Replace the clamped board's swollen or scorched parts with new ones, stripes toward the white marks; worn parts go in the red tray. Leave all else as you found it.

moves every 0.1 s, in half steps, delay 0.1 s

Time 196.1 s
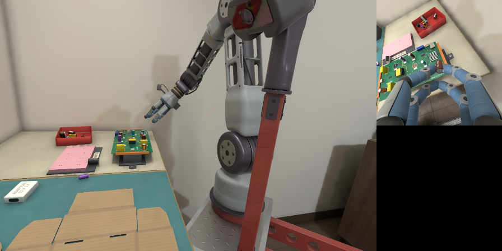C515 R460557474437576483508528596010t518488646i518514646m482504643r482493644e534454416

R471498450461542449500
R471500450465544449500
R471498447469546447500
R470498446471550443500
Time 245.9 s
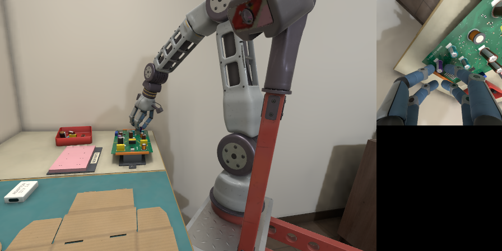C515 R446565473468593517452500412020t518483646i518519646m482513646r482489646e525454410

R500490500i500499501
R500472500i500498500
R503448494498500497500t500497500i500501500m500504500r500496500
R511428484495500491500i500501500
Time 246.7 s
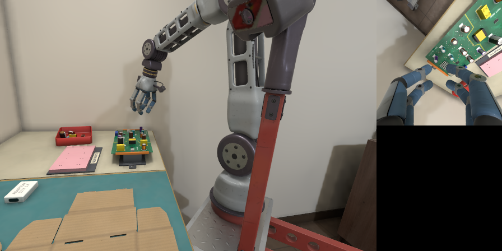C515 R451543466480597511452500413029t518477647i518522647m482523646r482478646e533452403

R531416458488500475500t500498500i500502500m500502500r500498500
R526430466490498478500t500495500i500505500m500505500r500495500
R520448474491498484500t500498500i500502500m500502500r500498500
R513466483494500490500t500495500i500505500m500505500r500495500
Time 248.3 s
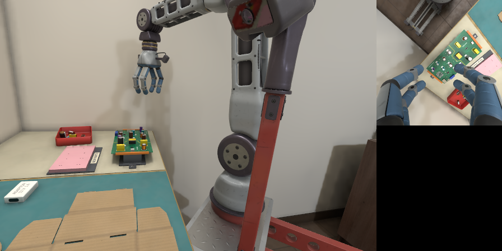C515 R460523455500600500452500412060t518462647i518538647m482538646r482463647e536451399

done
